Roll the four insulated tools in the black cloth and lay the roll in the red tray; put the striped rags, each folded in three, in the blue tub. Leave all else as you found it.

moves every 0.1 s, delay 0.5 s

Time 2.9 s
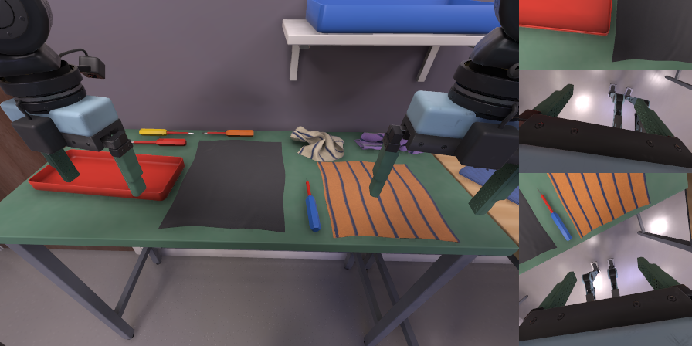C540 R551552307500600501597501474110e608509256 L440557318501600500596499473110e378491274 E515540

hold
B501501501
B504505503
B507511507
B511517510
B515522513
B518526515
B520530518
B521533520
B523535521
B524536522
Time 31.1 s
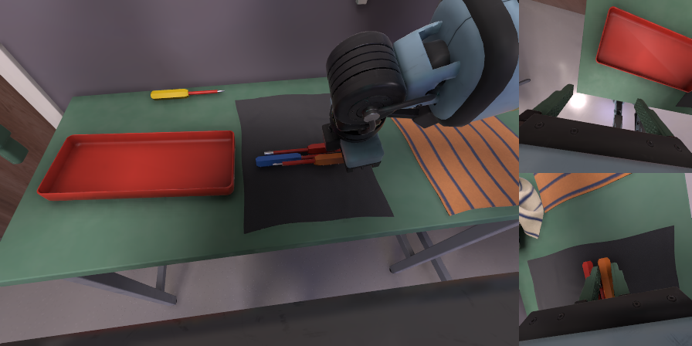C556 R541587324528593524511522403021e599514300 L413553296501600500599499510110e371487232 E493556

hold
hold
hold
R500500500500500500510
R500500500500500500507
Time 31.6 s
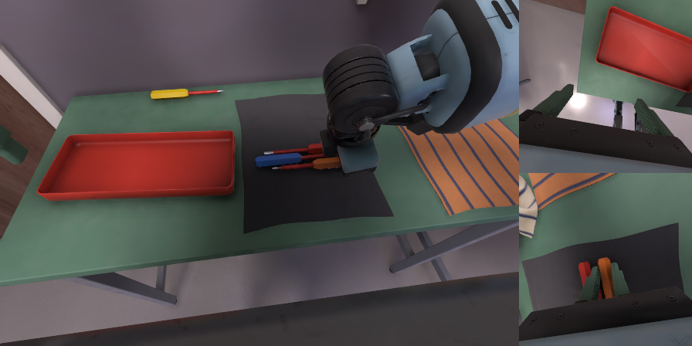C556 R540590324528593525511522403021e598516301 L413553296501600500599499510110e371487232 E493556

hold
hold
hold
hold
R498494499
R497487496500500500504
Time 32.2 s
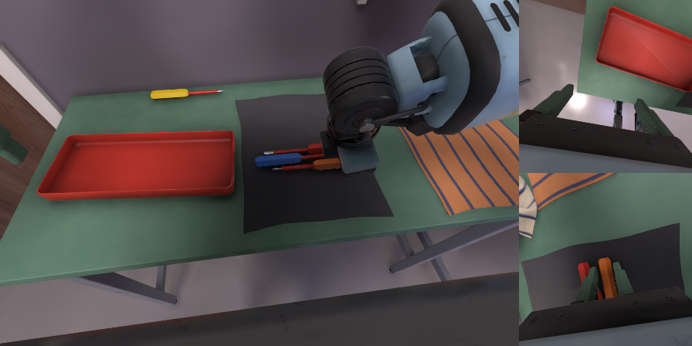C556 R541590324528593525511522403029e598516301 L413553296501600500599499510110e371487232 E493556

R499480490498500502500
R503476485495499505505
R510481482492499509500
R515488481491499511500
R518492480490499511500
R519493480489498510505e537506472
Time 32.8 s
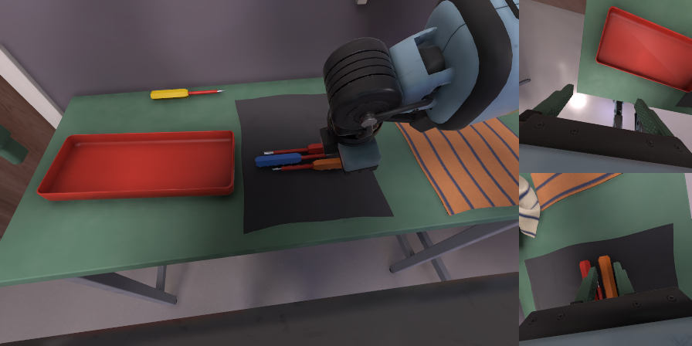C556 R540587323528593524511522403032e598515301 L413553296501600500599499510110e371487232 E493556

R524494481490499510500
R530495483492499509500
R534497487495499505500
R535499492497500502500
R528500496
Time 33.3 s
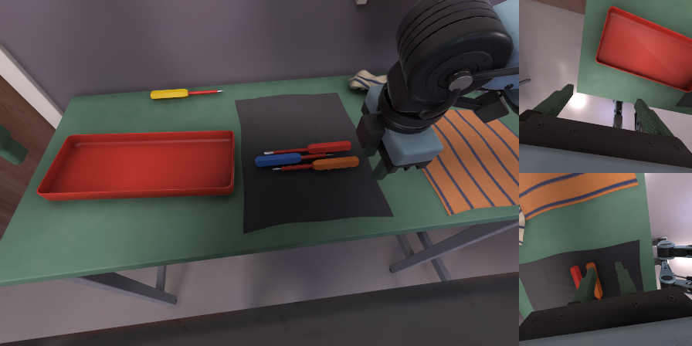C556 R547578313511599510510509401040e613515290 L413553296501600500599499510110e371487232 E493556

R518500498
R509500499
hold
hold
hold
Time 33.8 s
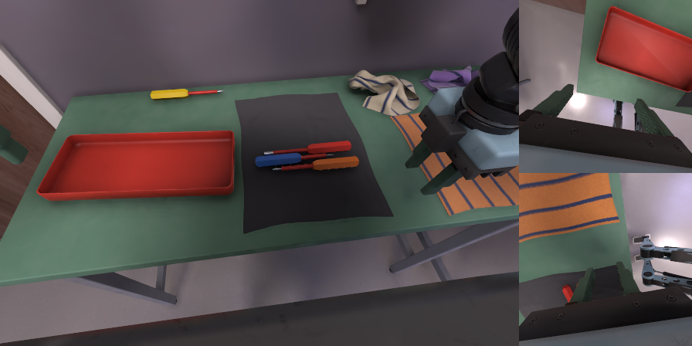C556 R563576306499600500511500401040e631523272 L413553296501600500599499510110e371487232 E493556

hold
L498500500
L496499500501500500500
L493498499
L490498499501499499500e496502491
L488497499502498499500e496503489
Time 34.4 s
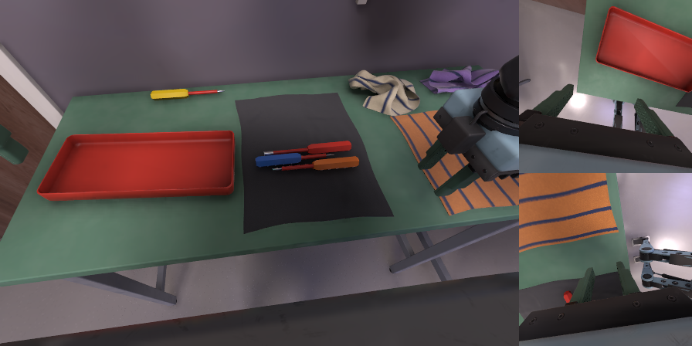C556 R567576305500600500511500401040e634525267 L413553296501600500599499510110e371487232 E493556

L485497498503499499500e494505486
L483497497503499499500e493507485
L481497497503499499500e492508484
L480498497503499498500e491511483
L479499496503499498500e490513481
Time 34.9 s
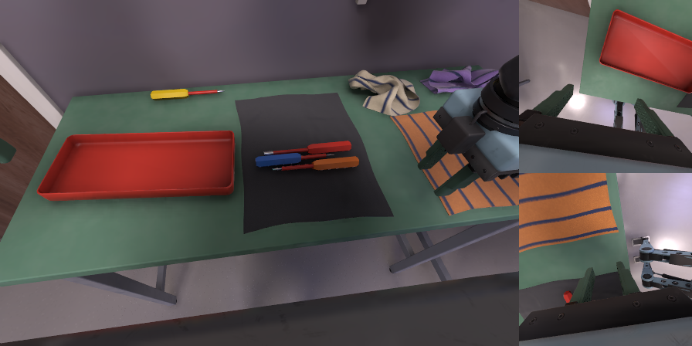C556 R567577305500600500511500401040e634525267 L409552296502600502599498511110e370488230 E493556

L478501495504499498500e490515481
L478502495504500497500e490517481
L479503495504500496500e490520482
L480505495504501496500e490523483
L482507496504502496500e490525485
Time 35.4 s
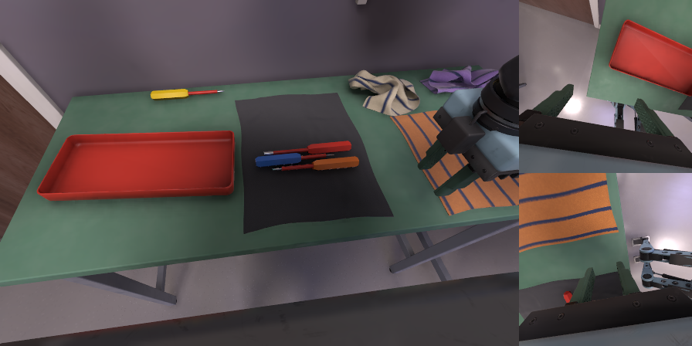C556 R567577305500600500511500401040e634525267 L400550295505600508599494513110e365492221 E493556

L485510497504503496500e490528488
L488512499504504496500e491528491
L491514501504506496500e492529495
L495515503504507496500e492532498
L499515505504508495500e493532503
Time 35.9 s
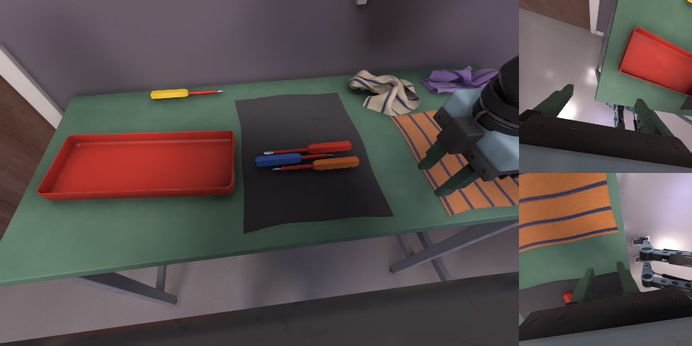C556 R567577305500600500511500401040e634525267 L388552292512598516598486511110e360503211 E493556

L503516508504510496500e494532506
Re500498500 L507516511505512497500e495532511
L512515514505513497500e496531516
L516512516505514498500e497529520
Re499500500 L519513517504515499500e499526524
